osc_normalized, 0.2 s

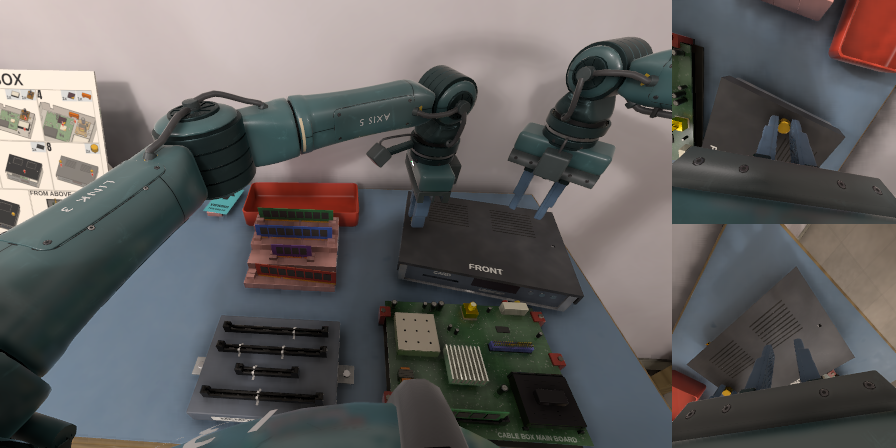R 557 -198 112, 0 1 -100, -44 -90 -1, 29. L 536 -26 73, -1 0 -100, 97 23 -1, 17. Base. Camera 109 19 439, 70 17 -69, 23 -97 0

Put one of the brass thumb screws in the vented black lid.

[0.000, 0.000, 0.000, 0.000, 0.000, 0.000, 0.48, 0.004, -0.001, -0.001, 0.000, 0.000, 0.000, 0.42, 0.000, 0.000, 0.000]
